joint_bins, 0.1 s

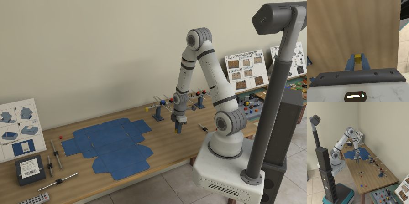R joints 33 35 136 1 9 103, 358 -196 63, 0 0 -100, -69 73 0, 19. Torso joints 548. Base. Camera -7 1073 1003, 33 -80 -49, -92 -40 2

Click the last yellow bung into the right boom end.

138 125 123 128 136 118 21 128 128 128 128
